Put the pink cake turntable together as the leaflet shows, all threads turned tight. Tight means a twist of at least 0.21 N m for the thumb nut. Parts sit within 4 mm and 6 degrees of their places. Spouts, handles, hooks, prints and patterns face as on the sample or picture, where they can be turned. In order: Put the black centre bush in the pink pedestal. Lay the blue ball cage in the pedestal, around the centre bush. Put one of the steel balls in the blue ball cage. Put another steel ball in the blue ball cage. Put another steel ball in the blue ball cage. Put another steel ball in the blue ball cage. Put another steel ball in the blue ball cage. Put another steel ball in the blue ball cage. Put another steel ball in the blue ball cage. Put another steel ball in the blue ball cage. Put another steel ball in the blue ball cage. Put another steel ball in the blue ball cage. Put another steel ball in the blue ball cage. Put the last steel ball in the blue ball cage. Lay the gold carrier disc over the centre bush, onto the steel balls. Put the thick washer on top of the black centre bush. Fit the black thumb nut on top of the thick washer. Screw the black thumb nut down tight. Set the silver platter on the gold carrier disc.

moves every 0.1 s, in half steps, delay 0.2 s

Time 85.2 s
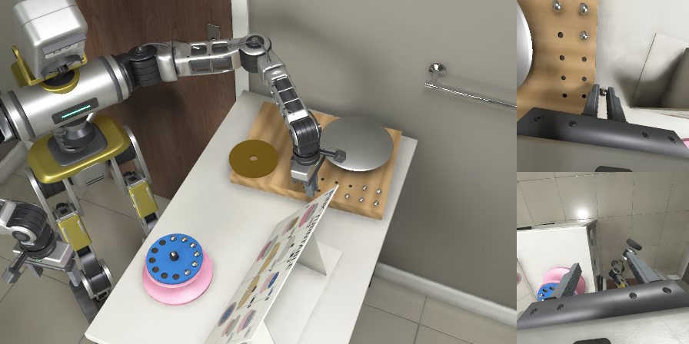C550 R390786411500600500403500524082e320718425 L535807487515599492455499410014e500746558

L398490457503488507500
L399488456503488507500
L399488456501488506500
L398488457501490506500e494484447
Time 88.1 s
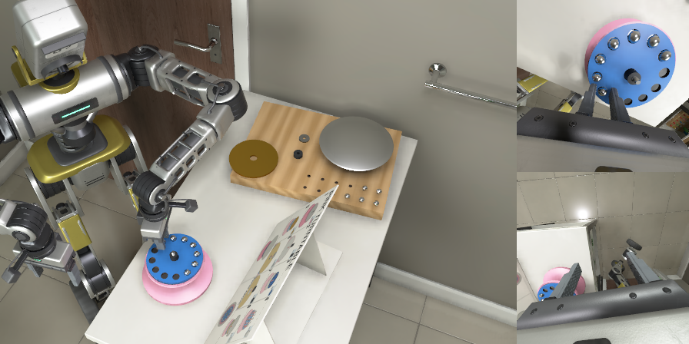C550 R390786411500600500403500524082e320718425 L442806447500600500487500401024e483739506

L502496501
L507480505
L517466510
L548466526
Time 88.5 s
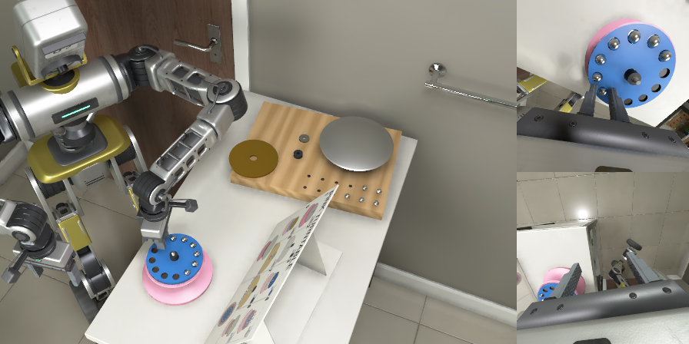C550 R390786411500600500403500524082e320718425 L442805448500600500487500401022e483739506

L578474543500502500506
L593490551500504497500e543492577
L597504554500506497500
L598508552498508496500
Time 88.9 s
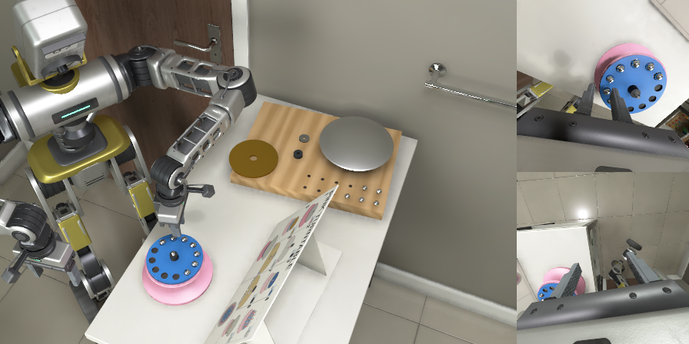C550 R390785411500600500403500524082e320718425 L458799456501600499486499401028e491737519

L598510552499510494500
L599510548499512494500
L601510544497512493500e515506572
L603510541497512493500
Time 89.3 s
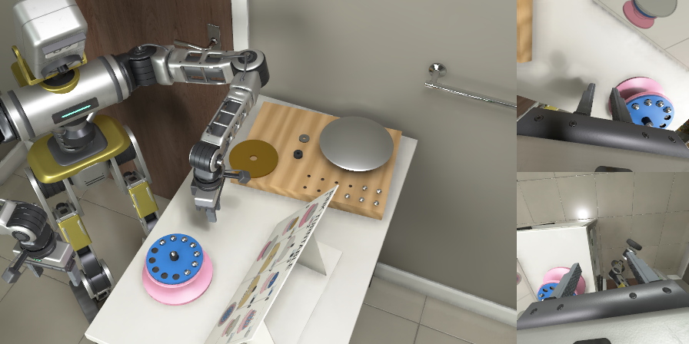C550 R390786411500600500403500524082e320718425 L476801466503600498479499402028e497739533

L605510538497514493500
L605512535499514494500
L606510533499512492500
L606508531499512492500
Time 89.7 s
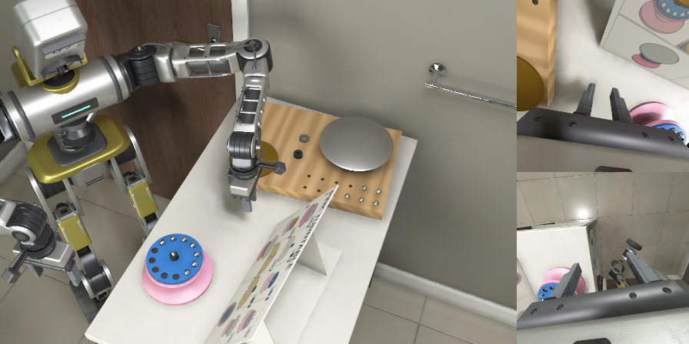C550 R390786411500600500403500524082e320718425 L499803475507600495470498405028e500741548

L607508529497512493500e501504520
L608510527497512493500
L608510527499514492500
L606510526500512493500
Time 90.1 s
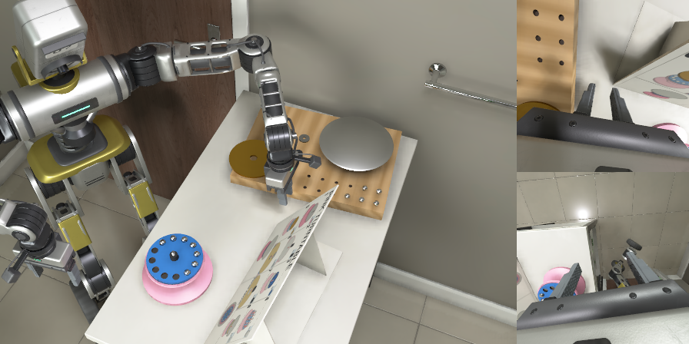C550 R390785411500600500403500524082e320718425 L523805482512599493461498408028e500744555

L608508525499510494500
L607508522499510494500
L604510520499508494500
L581508513
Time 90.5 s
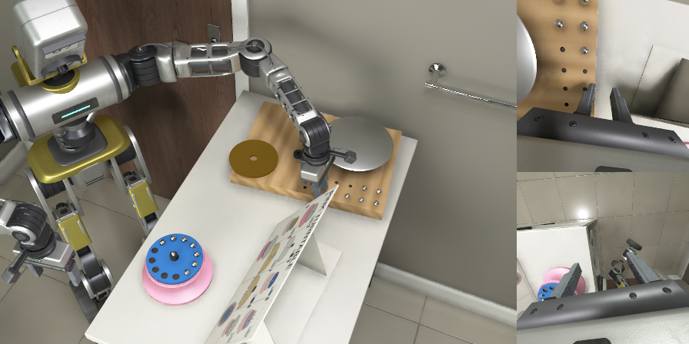C550 R390786411500600500403500524082e320718425 L547807488515598491453499412028e500746554

L555504509500502497500
L528502502
hold
hold
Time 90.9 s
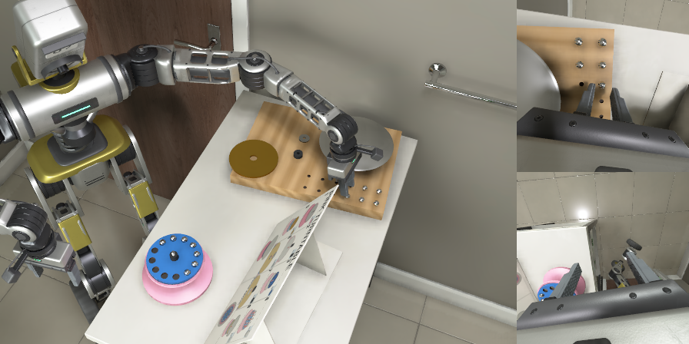C550 R390786411500600500403500524082e320718425 L563808491517598490450500413028e500749545

hold
hold
Re500500500 L501512498e500496497
L500524497
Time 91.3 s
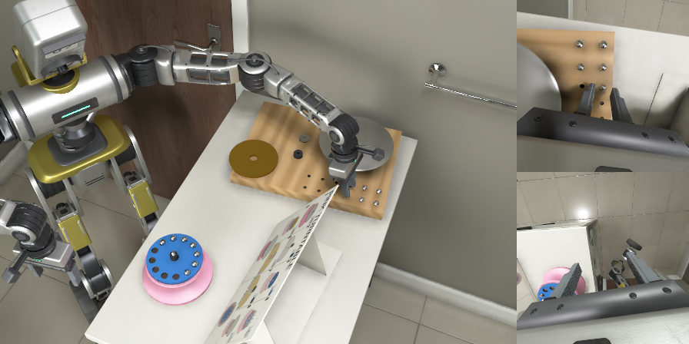C550 R390786411500600500403500524082e320718425 L563809491517598490450500413028e500749544

L500528497
L498530499
L500522500
L500512500
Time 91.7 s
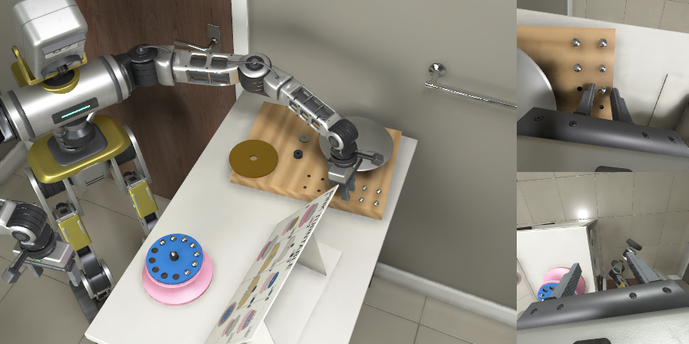C550 R390786411500600500403500524082e320718425 L563813490517598490450500413028e500750543

hold
hold
L500500500500500500483
hold
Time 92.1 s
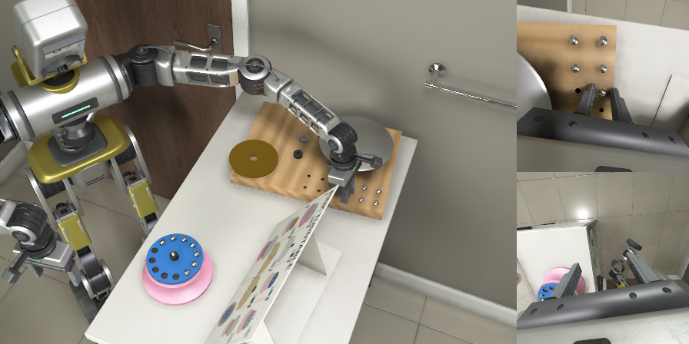C550 R390786411500600500403500524082e320718425 L563816490517598490450500413028e500751543

hold
hold
L498498499
L491486499500500500495
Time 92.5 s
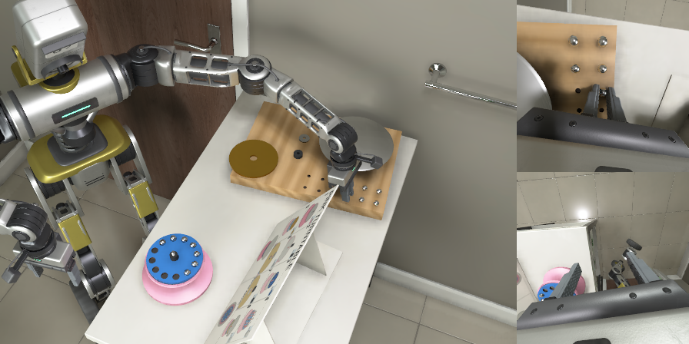C550 R390786411500600500403500524082e320718425 L563816490517598490450500413015e500751543

L481472499
L449470496500502500500
L417476493502504501500
L400482493502508501500
